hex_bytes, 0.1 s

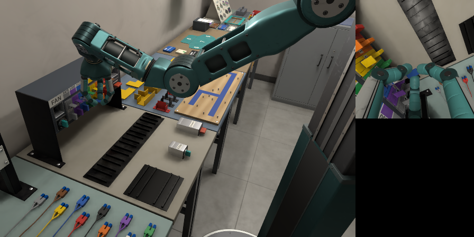R -225 480 760, -2 100 1, 11 1 -99, 12, tips 0 -14 153, 12 7 152, -13 8 153. Base. Camera 684, 4 58 82, 100 -7 0

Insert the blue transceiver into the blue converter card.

7E37F7803800800800FFF800800800800800800800800800800800800
